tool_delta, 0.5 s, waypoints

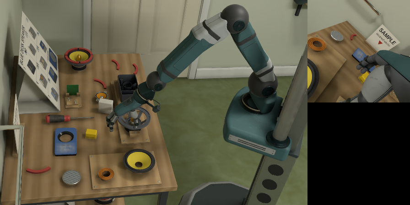R 2 1168 1243, 0 100 -1, -99 0 -17, 78, tips 15 0 124, 24 93 126, 6 93 125. Base. Camera 1278, 7 64 77, 99 -10 0

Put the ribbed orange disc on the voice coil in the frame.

R628573517500498475501t500500500i500501500m500501500 B500500500
